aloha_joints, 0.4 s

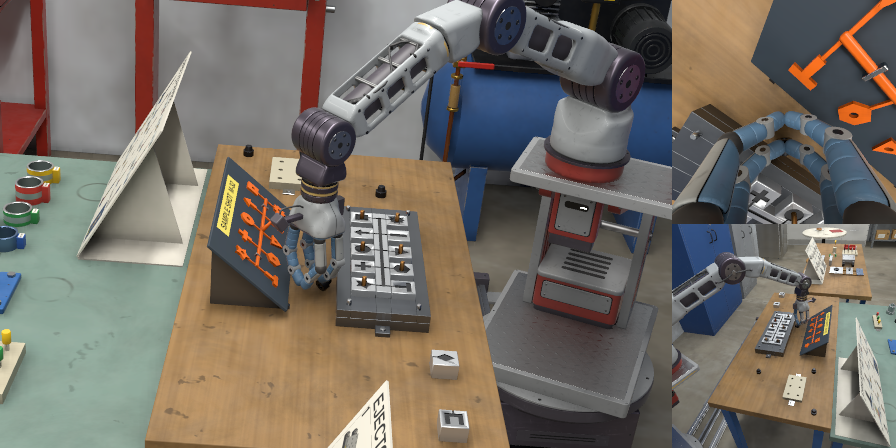R joints 26 61 57 0 62 90, 956 -319 35, 0 0 -100, -44 -90 0, 0, tips 18 -5 146, 18 8 146, -18 7 145, -18 -6 145. Torso joints 396. Base. Camera 2455 261 967, -83 -30 -46, -38 92 8
[0.446, 1.061, 0.999, 0.004, 1.080, 1.574, 0.00, 0.018, -0.005, 0.146, 0.018, 0.008, 0.146, -0.018, 0.007, 0.145, -0.018, -0.006, 0.145, 0.396, 0.000, 0.000, 0.000]

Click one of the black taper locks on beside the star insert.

[0.445, 1.093, 0.940, 0.003, 1.106, 1.575, 0.00, 0.018, -0.003, 0.145, 0.018, 0.004, 0.145, -0.018, 0.004, 0.144, -0.018, -0.004, 0.144, 0.396, 0.000, 0.000, 0.000]
